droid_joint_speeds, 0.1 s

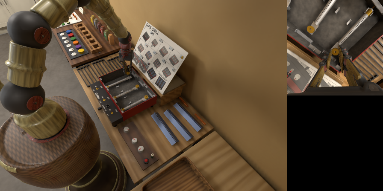R joints -14 38 28 81 -1 33 -16, 634 155 128, -1 -1 -100, -51 86 0, 23. Torso joints 394. Base. Camera 79 -542 946, 45 43 -78, 69 -72 0

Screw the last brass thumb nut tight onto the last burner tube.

[-0.01, 0.04, 0.01, -0.03, 0.00, -0.02, 0.01, 0.90, 0.000, 0.000, 0.000, 0.00]
